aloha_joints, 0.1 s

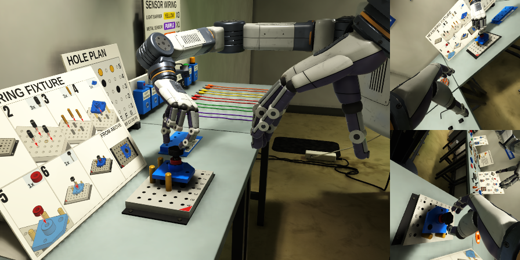R joints 89 28 -92 78 128 -70 -100, 557 -27 120, 22 24 -95, -72 69 1, 39, tips 15 20 124, 24 74 125, 6 74 125, -10 40 66, -22 39 59. L joints 45 102 -26 128 107 -63 4, 397 338 252, 0 0 -100, -87 50 0, 96, tips 15 12 123, 21 -106 124, 4 -106 125, -13 -107 122, -28 -104 102. Torso joints 680. Base. Camera 574 743 415, -7 -94 -33, -100 8 -1
[0.782, 1.773, -0.450, 2.241, 1.860, -1.097, 0.067, 1.00, 0.015, 0.012, 0.123, 0.021, -0.106, 0.124, 0.004, -0.106, 0.125, -0.013, -0.107, 0.122, -0.028, -0.104, 0.102, 1.549, 0.494, -1.602, 1.367, 2.238, -1.229, -1.749, 0.40, 0.015, 0.020, 0.124, 0.024, 0.074, 0.125, 0.006, 0.074, 0.125, -0.010, 0.040, 0.066, -0.022, 0.039, 0.059, 0.680, 0.000, 0.000, 0.000]

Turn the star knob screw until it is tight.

[0.784, 1.776, -0.454, 2.241, 1.863, -1.092, 0.064, 1.00, 0.015, 0.012, 0.123, 0.021, -0.106, 0.124, 0.004, -0.106, 0.125, -0.013, -0.107, 0.122, -0.028, -0.104, 0.102, 1.571, 0.315, -1.636, 1.107, 2.276, -1.543, -1.939, 0.41, 0.015, 0.020, 0.124, 0.024, 0.074, 0.125, 0.006, 0.073, 0.125, -0.010, 0.040, 0.066, -0.021, 0.039, 0.060, 0.680, 0.000, 0.000, 0.000]
